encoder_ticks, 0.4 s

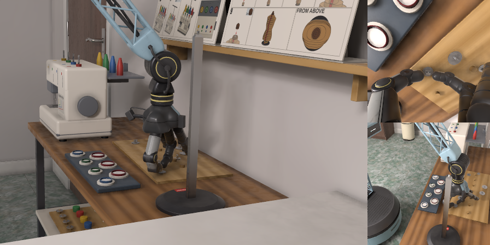R joints 10 61 7 78 -6 39 -51, 857 -58 21, 3 4 -100, 64 76 5, 17, tips 0 -22 158, 30 125 156, 0 18 160, -30 124 157. Torso joints 504. Camera 507 -1286 418, 31 93 -21, 95 -31 4
2156,2745,2131,2938,1982,2495,1463,17,0,-22,158,30,125,156,0,18,160,-30,124,157,504

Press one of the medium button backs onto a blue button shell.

2156,2744,2131,2938,1982,2495,1463,6,0,-16,158,30,125,157,0,13,160,-30,125,157,504
